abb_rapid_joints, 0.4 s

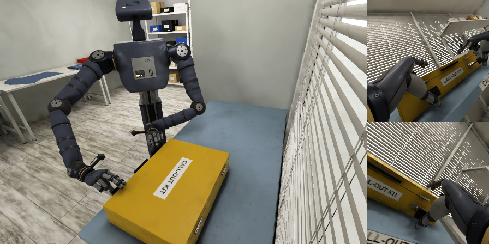R joints 58 38 -102 56 -133 -48 -150, 654 -166 73, 51 62 -59, 41 43 81, 96, tips 16 -16 122, 24 105 124, 6 106 125, -10 40 66, -21 40 59. L joints 27 13 -94 91 -71 -96 107, 454 -12 78, 88 4 -47, -46 -12 -88, 96, tips 18 16 122, 24 -104 125, 7 -107 125, -10 -40 66, -21 -39 59. Torso joints 754. Base. Camera 1191 14 622, -86 15 -48, 21 98 -7
T_ROB_R: MoveAbsJ [57.7,38.2,-101.8,56.0,-132.8,-47.5,-150.4], vmax, fine, tool0;
T_ROB_R: g_MoveTo 96.0;
T_ROB_R: Set_thumb [15.5,-16.3,121.5];
T_ROB_R: Set_index [24.1,105.4,124.4];
T_ROB_R: Set_middle [6.2,106.1,125.5];
T_ROB_R: Set_ring [-9.9,40.0,66.3];
T_ROB_R: Set_little [-21.3,39.6,59.2];
T_ROB_L: MoveAbsJ [26.6,13.1,-94.1,91.3,-71.3,-96.4,106.8], vmax, fine, tool0;
T_ROB_L: g_MoveTo 96.0;
T_ROB_L: Set_thumb [17.5,16.1,121.7];
T_ROB_L: Set_index [24.1,-104.2,124.8];
T_ROB_L: Set_middle [6.8,-106.6,125.2];
T_ROB_L: Set_ring [-9.9,-39.8,66.3];
T_ROB_L: Set_little [-21.4,-39.3,59.3];
Set_torso [753.5];
Set_base [0.0,0.0,0.0];

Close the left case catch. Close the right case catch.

T_ROB_R: MoveAbsJ [61.2,39.5,-100.9,61.1,-132.3,-42.7,-150.3], vmax, fine, tool0;
T_ROB_R: Set_thumb [14.7,-10.5,123.3];
T_ROB_R: Set_index [24.0,105.5,124.4];
T_ROB_R: Set_middle [6.2,106.8,125.8];
T_ROB_R: Set_ring [-9.9,40.0,66.4];
T_ROB_R: Set_little [-20.7,39.7,58.3];
T_ROB_L: MoveAbsJ [29.6,16.5,-93.1,98.5,-69.1,-96.4,102.7], vmax, fine, tool0;
T_ROB_L: Set_thumb [14.2,10.8,123.6];
T_ROB_L: Set_index [24.2,-106.3,124.6];
T_ROB_L: Set_middle [6.7,-106.8,125.1];
T_ROB_L: Set_ring [-9.9,-39.9,66.4];
T_ROB_L: Set_little [-21.2,-39.3,59.3];
